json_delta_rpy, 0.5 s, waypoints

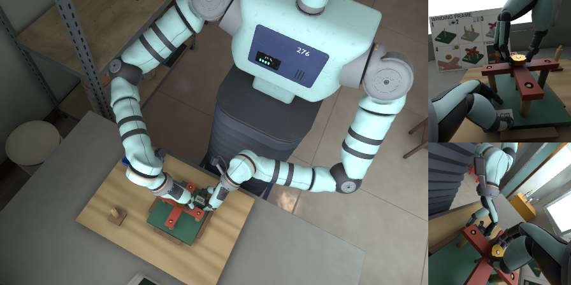R 444 -89 140, 0 -1 -100, -5 100 -1, 21, tips 13 24 104, 18 56 105, 4 58 105. L 390 -48 64, 11 -58 -81, -93 -34 12, 18, tips 13 -18 104, 13 -61 106, 5 -37 62. Base. Camera 677 43 1041, -45 -14 -88, -46 88 10

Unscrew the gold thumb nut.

{"right": {"position": {"x": 3.6, "y": -1.2, "z": -0.6}, "rotation": {"roll": 0.3, "pitch": 0.3, "yaw": 63.1}, "grip": 0.07, "thumb": {"thumb_x": -0.3, "thumb_y": 19.1, "thumb_z": -6.6}, "index": {"index_x": -1.0, "index_y": -12.1, "index_z": -3.9}, "middle": {"middle_x": -0.2, "middle_y": -8.0, "middle_z": -2.4}}, "left": {"position": {"x": 0.4, "y": 0.0, "z": -4.2}, "rotation": {"roll": 0.1, "pitch": 0.6, "yaw": 0.0}, "grip": 0.23, "thumb": {"thumb_x": 0.2, "thumb_y": 0.0, "thumb_z": 0.0}, "index": {"index_x": -1.7, "index_y": -1.8, "index_z": -0.4}, "middle": {"middle_x": -0.9, "middle_y": 0.0, "middle_z": 0.2}}}
